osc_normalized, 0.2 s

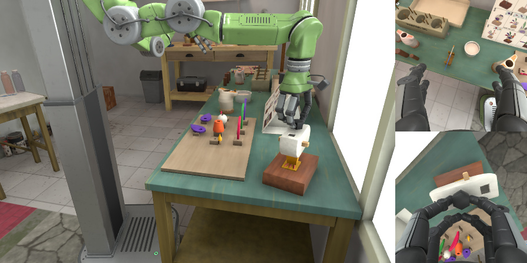R 651 -273 185, 0 0 -100, -76 -65 0, 25, tips 19 -20 147, 18 21 147, -18 7 142, -18 -6 142. L 409 551 300, 57 2 -82, 4 -100 0, 126, tips 18 74 147, 18 -74 147, -18 -74 147, -18 74 147. Base. Camera 399 -1003 490, -4 91 -41, 100 2 -4

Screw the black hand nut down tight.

[-0.002, -0.002, 0.000, 0.000, 0.000, 0.000, 1.00, 0.000, 0.000, 0.000, 0.000, 0.000, 0.000, 0.000, -0.006, 0.000, 0.000, 0.007, -0.006, 0.000, 0.000, 0.000, 0.000, 0.000, 0.000, -1.00, 0.000, 0.000, 0.000, 0.000, 0.000, 0.000, 0.000, 0.000, 0.000, 0.000, 0.000, 0.000, 0.000, 0.000, 0.000]
